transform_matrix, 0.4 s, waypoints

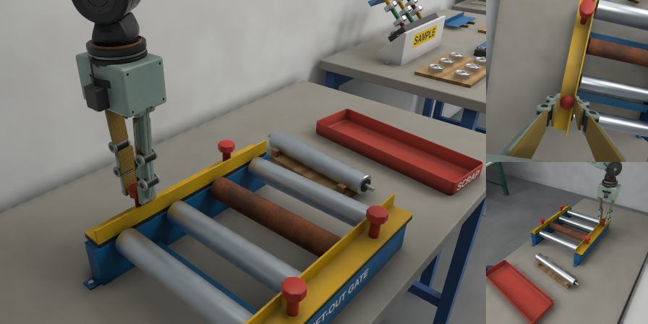R 845 626 149, 0 0 -100, -100 -7 0, 34. Base. Camera 224 1004 611, 59 -62 -51, -73 -69 -1
matrix: 0.074 -0.997 -0.002 0.845 -0.997 -0.074 -0.004 0.626 0.004 0.003 -1.000 0.149; gripper: 0.034
base: 0.000 0.000 0.000

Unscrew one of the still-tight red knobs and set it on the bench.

matrix: 0.681 -0.732 -0.006 0.845 -0.732 -0.681 0.001 0.625 -0.005 0.004 -1.000 0.151; gripper: 0.024
